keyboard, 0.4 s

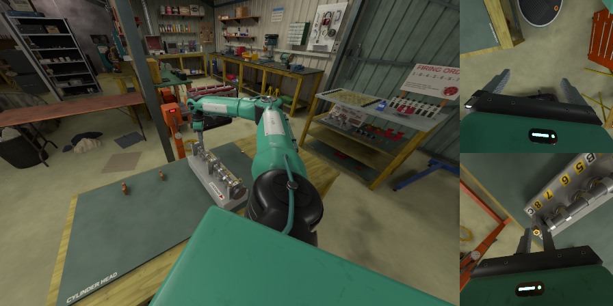R -166 485 743, 0 100 0, 7 0 -100, 22. L -417 90 -223, 1 100 0, 17 -1 -98, 110. Base. Head -66 38. Camera 665, 0 62 78, 100 0 0

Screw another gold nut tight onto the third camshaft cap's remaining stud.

R> q45
